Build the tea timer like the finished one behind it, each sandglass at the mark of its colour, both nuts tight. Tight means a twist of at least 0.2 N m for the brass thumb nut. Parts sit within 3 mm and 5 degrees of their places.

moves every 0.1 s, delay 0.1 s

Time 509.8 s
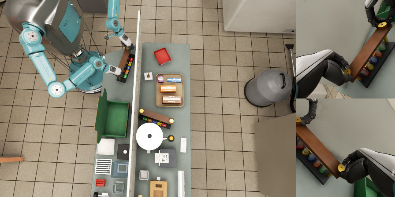C576 R444841378500600499598499481007t516535623i524565625m506548619e366782334 L460841431500600500415500553016t513469624i523439625m506437625e439768514

hold
Rt510529486m500501500
hold
hold
hold
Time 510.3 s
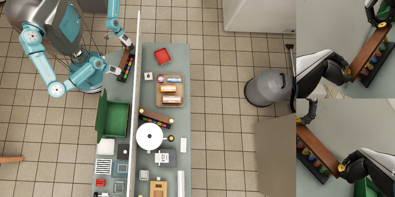C576 R444841379500600499598499481007t516535623i524565625m506548619e366782334 L460841431500600501415500553016t513469624i523439625m506437625e439768514

hold
hold
hold
Lt507465484i497517493
hold
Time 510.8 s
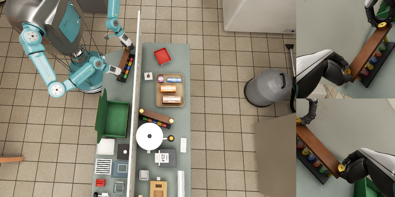C576 R444841379500600499598499481007t516535623i524565625m506549619e366782334 L460841431500600501415500553016t513469624i523439625m506437625e439768514

hold
hold
hold
hold
hold
L498499496
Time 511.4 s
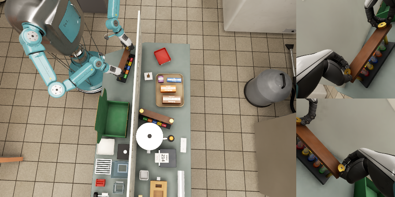C576 R444841379500600499598499481007t516535623i524565625m506549619e366782334 L460841431500600501415500553016t513469624i523439625m506437625e439768514

hold
Rt509528487
hold
Lt508464484
hold
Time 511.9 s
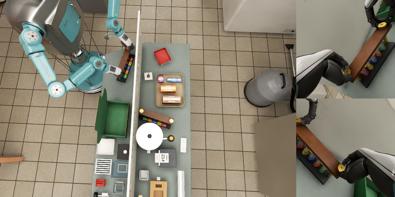C576 R444841379500600499598499481007t516535623i524565625m506549619e366782334 L460841431500600501415500553016t513469624i523439625m506437625e439768514

hold
hold
hold
hold
hold
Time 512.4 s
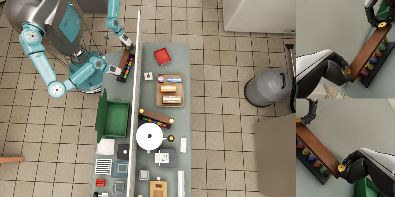C576 R444841379500600499598499481007t516535623i524565625m506549619e366782334 L460841431500600501415500553016t513469624i523439625m506437625e439768514

hold
hold
hold
hold
hold
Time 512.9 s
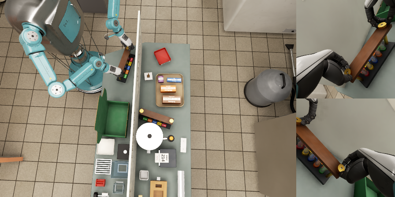C576 R444841379500600499598499481007t516535623i524565625m506549619e366782334 L460841431500600501415500553016t513469624i523439625m506437625e439768514

hold
hold
hold
hold
Lt509464483i498516493
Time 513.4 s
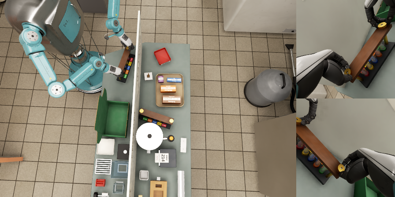C576 R444841379500600499598499481007t516535623i524565625m506549619e366782334 L460841431500600501415500553016t513469624i523439625m506437625e439768514

hold
hold
hold
hold
hold
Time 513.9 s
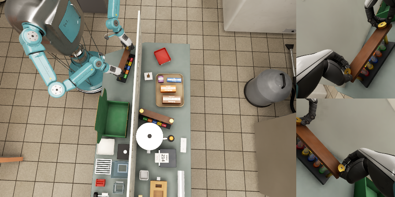C576 R444841379500600499598499481007t516535623i524565625m506549619e366782334 L460841432500600501415500553016t514469624i524439625m506437625e439768514

Rt507522492i497480493 Lt507471488i497514495m500513494
Rt503509497i499492498 Lt502488497i499505498m500505498
Rt500499500i500501500 Lt500501500i500499500m500499500
Rm500502500 L497499496499500500500t500501500i500499500m500499500
R500500504501498500500t501499500i500502500 L497500496t501501500i500498500m500498500
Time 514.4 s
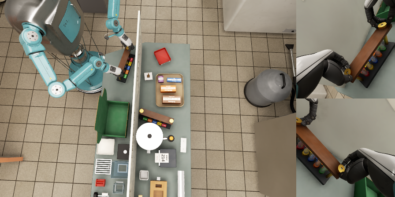C576 R444841379500600499598499481010t514533623i524566626m506549619e366782334 L460841431500600500416500554020t513471624i524438625m505435626e439768514

R500500503501497500500t501499500i500502500m500504501 L499501499500498500500t501501499i500497500m500499499e500498496
R500500503500494501500t501495500i500505500m501509502 L501500501500493500500t501505499i500494500m500496499
R500500502500490501500t501488500i499510499m501522505 L501499501500487500500t501510500i500489501m501490500
R500500501500483500500t501486501i499511500m501525506 L500500500500479500500t501510500i500489501m501490500
R500501500500477500500t500490501i500507500m500530507 L500500500500471500500m501493500
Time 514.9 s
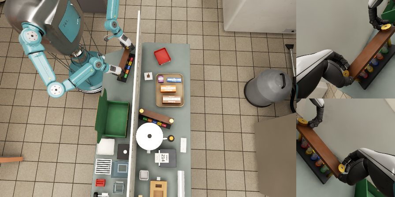C576 R444840380500600500600500492026t515525624i524574625m506559620e365781333 L460840430500600500409500542034t515478624i524430625m506428625e439769512

R500501499500472501500i500501500m500517503 L500500500500464501500t500503500m500498500e495510472
R499500499500468501500i500497500m500503501 L500499499500459500500
R499499500500466500500m500495500 L500499499501457500500
R500499499500467500500 L500500500501457500500
R501500499500468500500 L500500500500458500500e486508463
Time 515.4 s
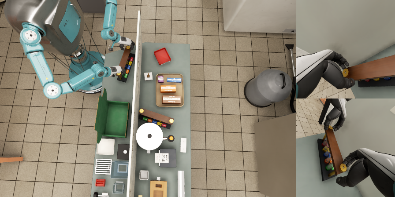C576 R443840380500600500590500544044t515518625i524577626m507577625e364774330 L460840430499600500403499475044t515483624i524425626m506424625e435775497

R500500499500468500500 L500500500500459500500
R499500500500469500500 L500501500501461500500
R500500500500471500500 L499501499501464500500
R500501501501476500500i500498500 L499501499500470499500
R499501501501481500500 L500501500500477499500
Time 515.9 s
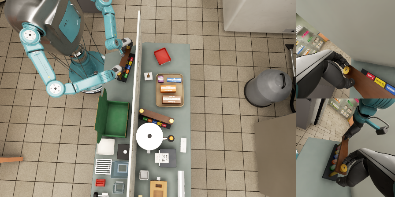C576 R444840379500600500555500584044t515518625i524576626m506576625e370771331 L460840430499600500443500418044t515483624i524425626m506423626e427778479

R499500501500489500500i500499500 L500500500500487500500m500502499
L500500500500495500500
Lm500502499
Li499501500
R500500500
R500500501t500505500i500494500 L501500502t500495500m501500500
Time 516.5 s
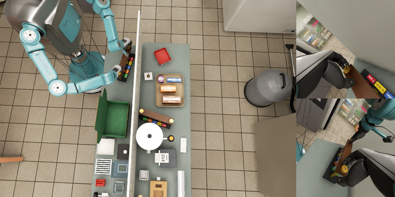C576 R444840380500600500543500590043t515518625i524575626m506576625e372772333 L460840430500600500457500410044t515483624i524424626m506424625e423778473

R500500502 L503500505m500499500
R500500503t500505500i500494500 L504500506
Rt500505500i500500499 Lt500496500
Rt500505500
Rt500505500i500502500 L500499500t500497500
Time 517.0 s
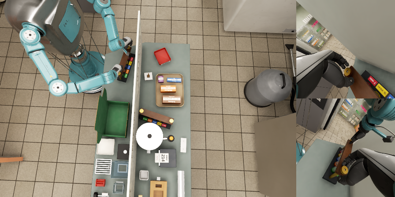C576 R444840381500600500543500590035t515523625i524570626m506576625e372773333 L461840432500600500457500410039t515478624i523425626m506423625e424778475

Rt500505500 Lt500497500
Rt500505500 Lt500497500
Rt500505500 Lt500497500
Rt500504500 Lt500497500
Rt500505500 Lt500497500
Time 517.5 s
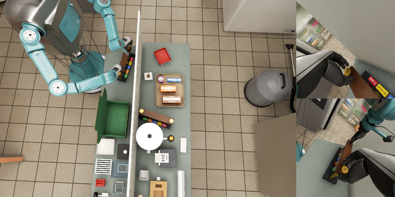C576 R444840381500600500543500590029t515530625i524572626m506576625e372773333 L461840432500600500457500410035t515474624i523425626m506423625e424778475

Rt500504500
Rt500504500 Lt500497500
Rt499505500
R500500500500504500500t499503500 L500500500500504500500t500498500
R501500500500510500500t500508497i499495499m500496499e496494496 L500500500500511500500t500498500
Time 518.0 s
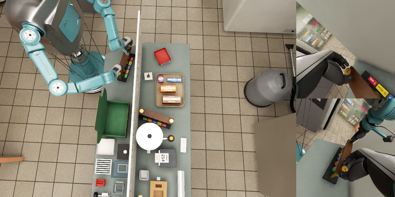C576 R444840381500600500543500590024t516535625i524572626m506576625e372773333 L461840432500600500457500410031t515470624i523425626m506423625e424778475

R501500501500516500500t502519491i499489497m500490497 L500501500500516500500t500498500
R501500500500518500500t503524489i498486497m500488497 L500501501500518500500t500498500e510498516
R501500500500514500500t503524489i498487497m499489497 L500501501500514500500t500499499i500503499m500501500
R501499500500507500500t503525488i498486496m499487496 L500500501500507500500t501488496i500508499m500507499
Rt503528486i498485496m499486495 L500500500t502476490i499514497m500513497
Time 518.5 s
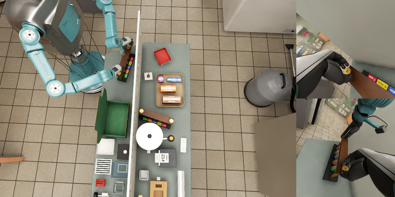C576 R443841381500600500563500577016t516539623i524568625m506573625e370770331 L461840432500600500436500423029t516469624i523425625m506423625e428778482

R502500499500501499500t503529485m500485495 Lt503469486i498516496m500516495
Ri498487496m500484494 Lm500511496
Rm500483494 Lt502471487i498515496m499512496
R501500499500501500500
R501500499499508500500 Lt502471486
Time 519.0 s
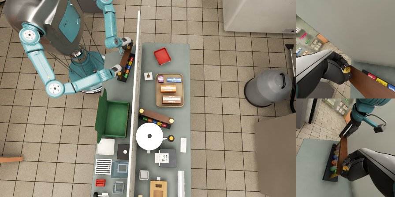C576 R444841381500600500565500576013t516541623i524565624m506573625e369770330 L460841431500600500435500424018t517463623i523431624m506431624e428778482

R502500499499514500500
R502500498500511500500
hold
hold
Rt504521490i498494498m500485495 Lt501478490i499511497m501508497
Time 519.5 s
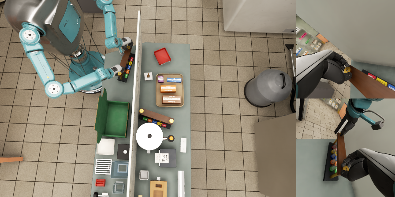C576 R444841381500600501574500567012t514541623i524563624m506574625e368770330 L460840431500600500435500424017t517463623i524431625m505432624e428778482

Rt501507498i499498500m500495499 Lt500492497i500504499m500503499
Rt500499500i500501500m500501500 Lt500501500i500499500m500499500
R501500498t500499500i500501500m500501500 Lt500501500
Rt500499500i500502500m500502500 Lt500501500i499498500m500498500
Rt500498500i500502500m500502500 Lt500501499i500497500m500497500
Rt501492500i500506500m500505500 Lt500502499i500495500m500496500
Rt501484501i499510501m500505500 Li500497500m500498500
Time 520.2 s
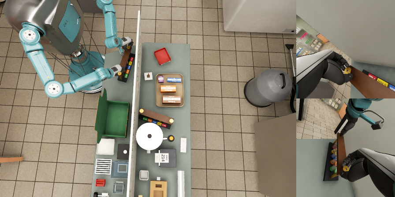C576 R444841381500600500575500567018t514538623i525565624m506577625e368770330 L460840432500600500435500424024t517468624i523429625m505429624e428778482

Ri499511501m500503500 Lt499502500i500501500m500501500
Rt501490501i499508501m501500500 Li500503500m500503500
Ri500501500m501497500 Li500504500m500504500
Rt500498500i500496500m500496500 Lt500501500i500502500m500502500
Rm500496500 Lt499506501i500500501m501499501
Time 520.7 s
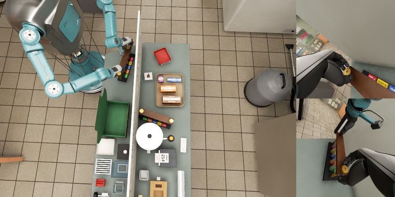C576 R444841381500600500575500566041t515523624i524577625m506580625e368770330 L461840432500600500435500424026t516470623i523429625m505430624e428778482

R500500500t500499500m500496500 Lt499507501
Rm500495500 Lt499507501i500498500m501498501
R502500500500497500500 L501500500500498500500i500499500m500498501
R503500501500492500500 L501500500500496500500
R505500501500489500500m500498500 L501500500500494500500
